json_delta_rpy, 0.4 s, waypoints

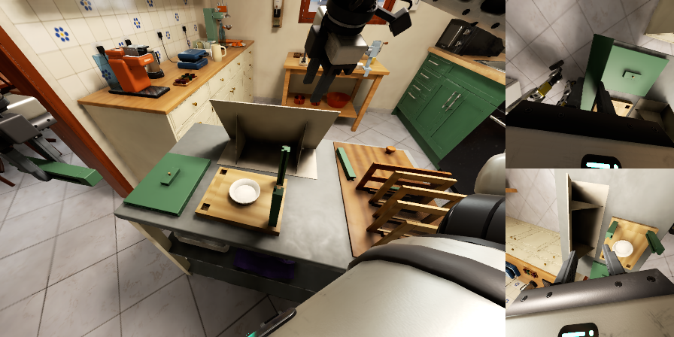R 408 -332 364, 36 -11 -93, -89 27 -38, 46. L 493 214 272, 0 1 -100, 77 -63 0, 23. Base. Head -26 45. Camera 113 -36 506, 63 -31 -71, -44 -90 0

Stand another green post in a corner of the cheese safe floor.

{"right": {"position": {"x": -1.6, "y": -0.6, "z": 0.4}, "rotation": {"roll": 0.0, "pitch": -0.1, "yaw": 0.0}}, "left": {"position": {"x": -0.7, "y": 0.0, "z": 0.6}, "rotation": {"roll": -0.4, "pitch": 0.2, "yaw": 0.5}, "grip": 0.00}, "base": {"forward": -0.5, "left": -0.1, "turn_left": -5.1}}
